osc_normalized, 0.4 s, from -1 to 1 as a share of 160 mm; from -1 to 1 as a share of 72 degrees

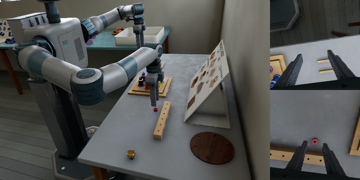R 601 -84 60, 0 0 -100, 0 100 0, 42. L 375 426 163, 0 0 -100, 0 100 0, 70. Base. Camera 810 -837 583, -33 80 -50, 94 33 -10

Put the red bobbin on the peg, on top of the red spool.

[-0.002, -0.001, -0.162, 0.000, 0.000, 0.000, 0.34, 0.000, 0.000, 0.000, 0.000, 0.000, 0.000, -0.10, 0.000, 0.000, 0.000]
